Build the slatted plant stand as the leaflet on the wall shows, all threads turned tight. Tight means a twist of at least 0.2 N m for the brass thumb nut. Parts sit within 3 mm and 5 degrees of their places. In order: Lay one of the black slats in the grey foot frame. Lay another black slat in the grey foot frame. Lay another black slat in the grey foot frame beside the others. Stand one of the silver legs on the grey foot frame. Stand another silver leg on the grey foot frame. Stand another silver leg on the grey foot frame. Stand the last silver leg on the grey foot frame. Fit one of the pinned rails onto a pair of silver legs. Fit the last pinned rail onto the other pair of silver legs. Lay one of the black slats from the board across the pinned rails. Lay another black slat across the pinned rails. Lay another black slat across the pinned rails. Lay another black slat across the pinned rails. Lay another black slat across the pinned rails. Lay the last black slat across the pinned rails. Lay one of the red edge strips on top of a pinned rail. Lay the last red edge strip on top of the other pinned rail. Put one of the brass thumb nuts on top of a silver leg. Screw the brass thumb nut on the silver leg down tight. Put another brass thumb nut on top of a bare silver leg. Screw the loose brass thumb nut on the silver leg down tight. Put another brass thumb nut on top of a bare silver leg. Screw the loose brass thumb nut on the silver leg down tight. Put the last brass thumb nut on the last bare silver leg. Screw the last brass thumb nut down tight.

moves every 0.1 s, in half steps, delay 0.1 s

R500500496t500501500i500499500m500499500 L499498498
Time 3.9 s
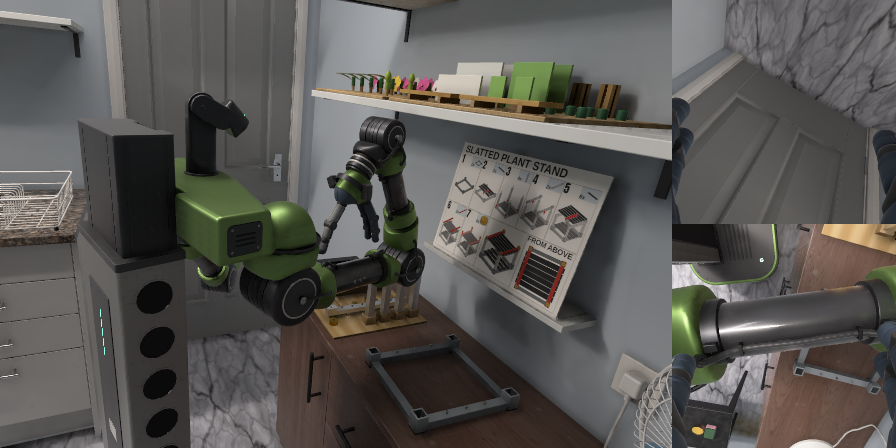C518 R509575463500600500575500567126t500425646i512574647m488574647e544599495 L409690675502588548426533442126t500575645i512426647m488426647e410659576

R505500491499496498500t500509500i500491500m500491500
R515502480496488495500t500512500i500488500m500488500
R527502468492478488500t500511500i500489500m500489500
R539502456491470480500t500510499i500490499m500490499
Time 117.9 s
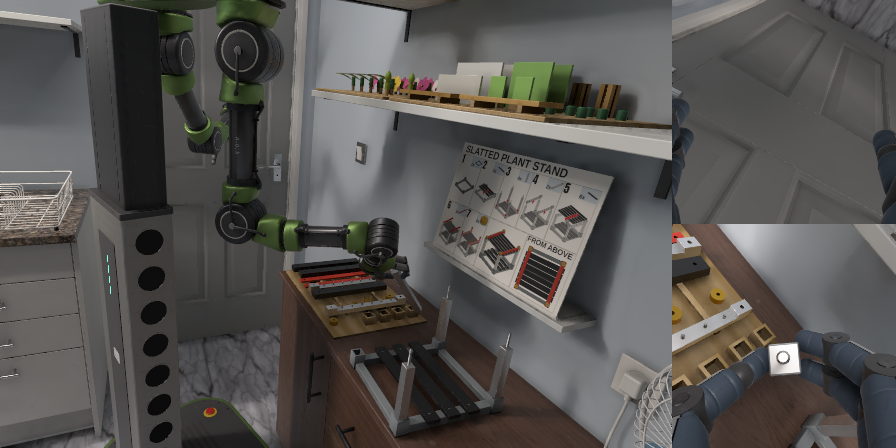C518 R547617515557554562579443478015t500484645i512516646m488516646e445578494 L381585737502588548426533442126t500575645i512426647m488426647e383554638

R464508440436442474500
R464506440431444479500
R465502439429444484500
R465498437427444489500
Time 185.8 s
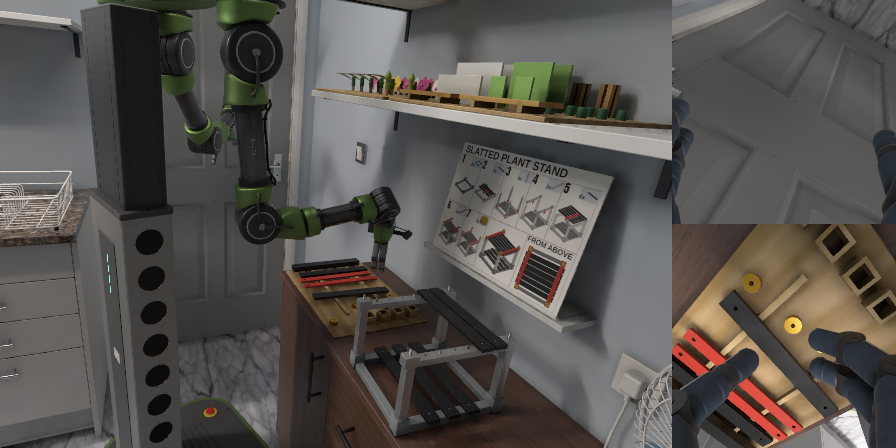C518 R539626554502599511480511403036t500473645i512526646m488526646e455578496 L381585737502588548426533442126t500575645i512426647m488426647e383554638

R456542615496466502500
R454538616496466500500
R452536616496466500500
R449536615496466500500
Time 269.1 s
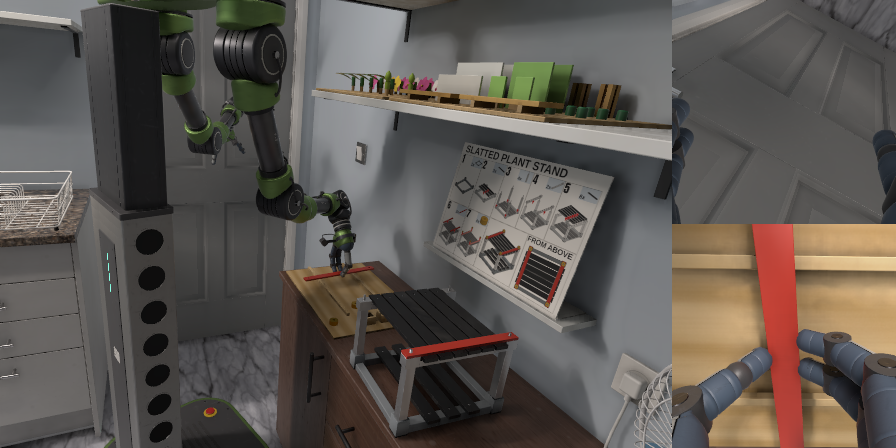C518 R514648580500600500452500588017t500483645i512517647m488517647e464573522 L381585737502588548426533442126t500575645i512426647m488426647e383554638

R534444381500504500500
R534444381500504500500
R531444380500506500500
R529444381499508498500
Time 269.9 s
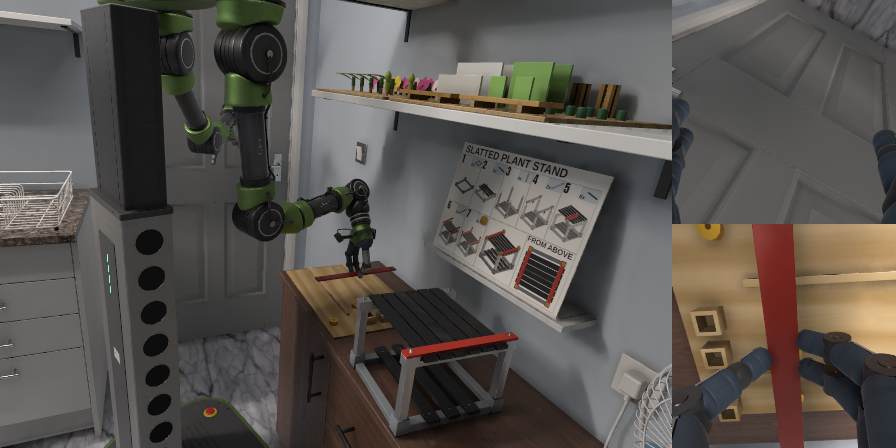C518 R525627539500600501458499591017t500483645i512517647m488517647e452578496 L381585737502588548426533442126t500575645i512426647m488426647e383554638

R517438382500506500500
R515440379497506499500
R514444377497506499500
R513450375497506499500
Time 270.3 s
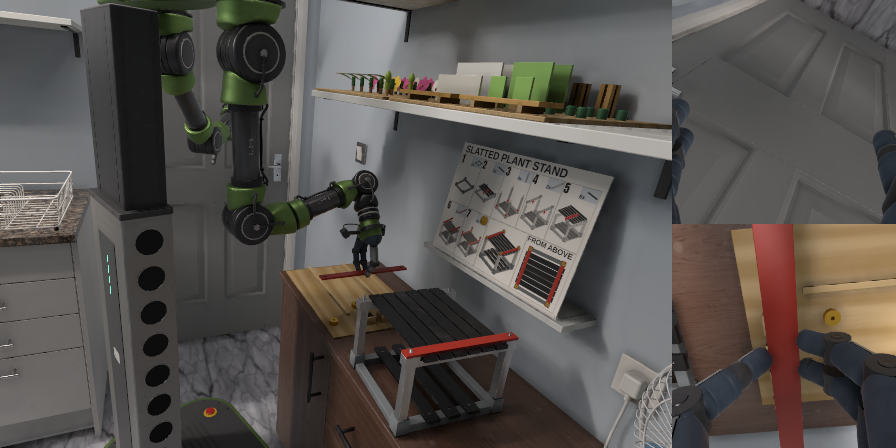C518 R527618521499600501461499592017t500483645i512517647m488517647e448578493 L381585737502588548426533442126t500575645i512426647m488426647e383554638

R513456373500506500500
R512464372500506500500
R513470375
R511478389497504499500
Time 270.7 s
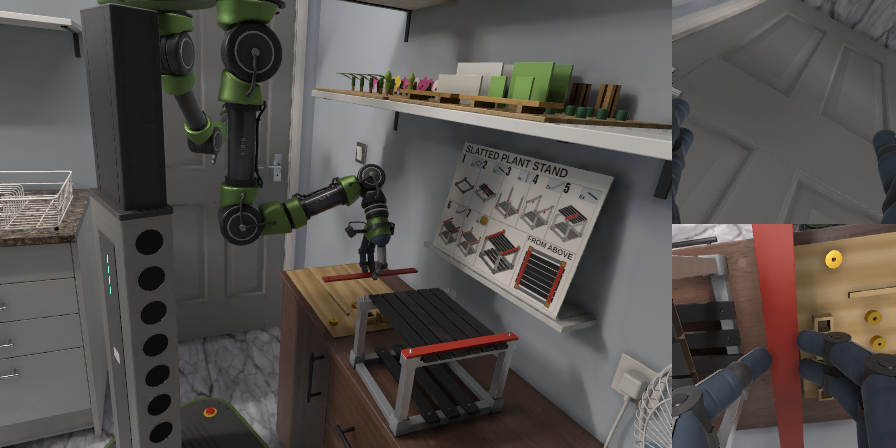C518 R529610500499600501465499593017t500483645i512517647m488517647e444578492 L381585737502588548426533442126t500575645i512426647m488426647e383554638

R511484409
R513492441
R515496469
R510500489
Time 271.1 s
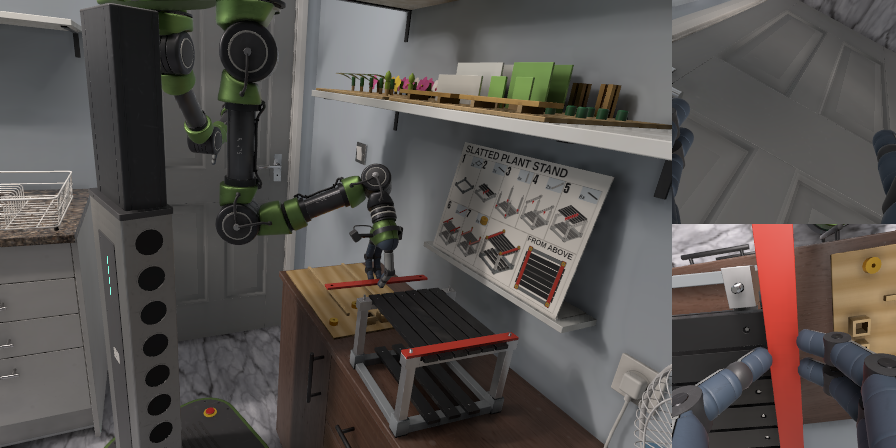C518 R531606483500600501466499594017t500483645i512517647m488517647e444578493 L381585737502588548426533442126t500575645i512426647m488426647e383554638

R506500495
hold
hold
hold
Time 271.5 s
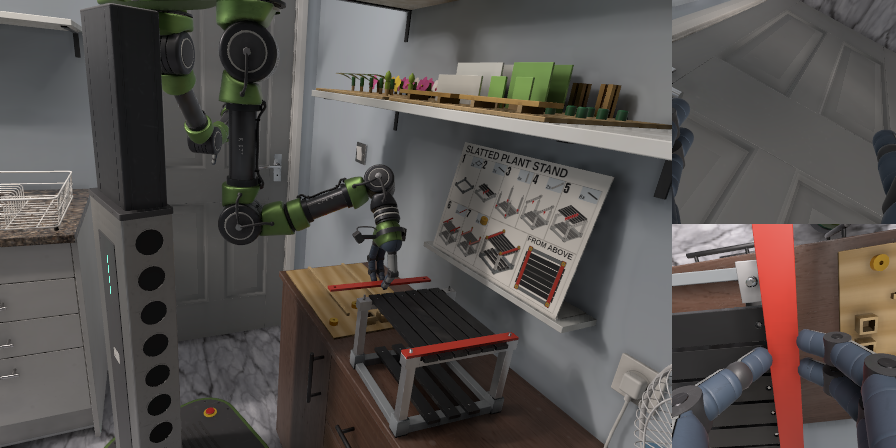C518 R533606482500600500466500594017t500483645i512517647m488517647e445578493 L381585737502588548426533442126t500575645i512426647m488426647e383554638

R517500499
R536502501501500502500t500511496i500490496
R556502503503498501500
R565502503
R566502501503498501500
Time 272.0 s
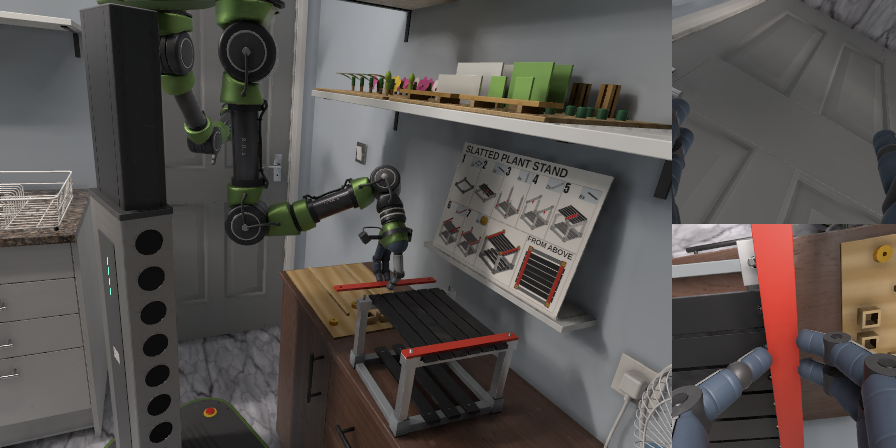C518 R538607483499600500466499594017t500483645i512517646m488517647e451578493 L381585737502588548426533442126t500575645i512426647m488426647e383554638

R562502500503498501500
R548506500
R533508500
R517508499
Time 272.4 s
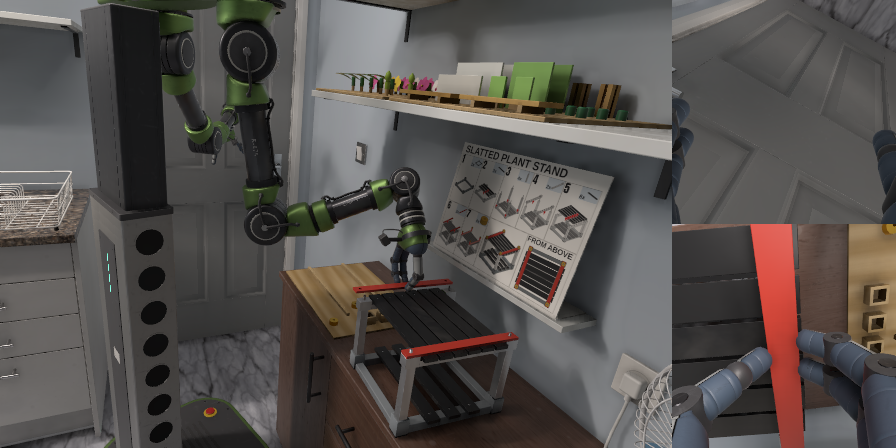C518 R549608483498600502465498594017t500483645i512517646m488517647e462577494 L381585737502588548426533442126t500575645i512426647m488426647e383554638

hold
hold
hold
R499506498501500497500
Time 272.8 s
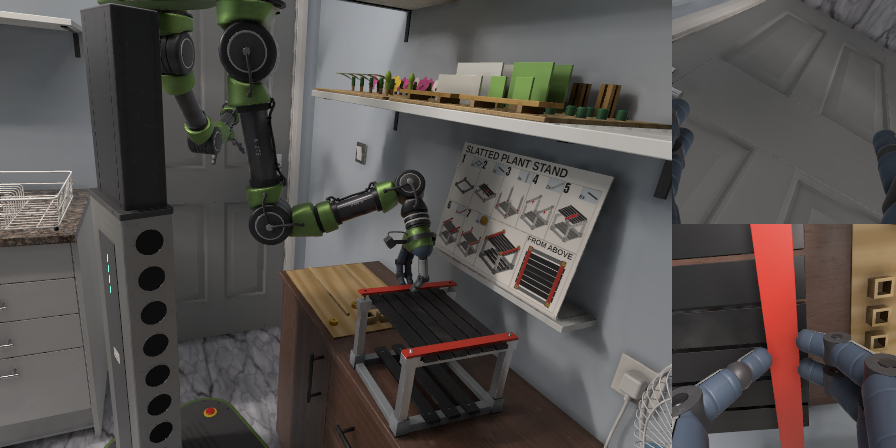C518 R551608483499600502465498594017t500483645i512517646m488517647e463577494 L381585737502588548426533442126t500575645i512426647m488426647e383554638

R499514498501502497500
R497520499
R498518496
R498512496
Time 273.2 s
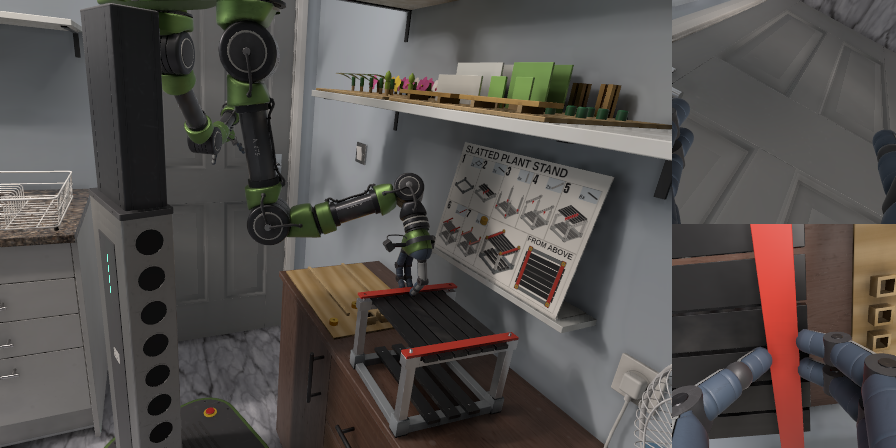C518 R551611483500600502465498594017t500483645i512517646m488517647e462577494 L381585737502588548426533442126t500575645i512426647m488426647e383554638

hold
hold
Rt500508497i500493497m500492497
R499502498t500503499i500497499m500497499
Rt500499500i500501500m500501500
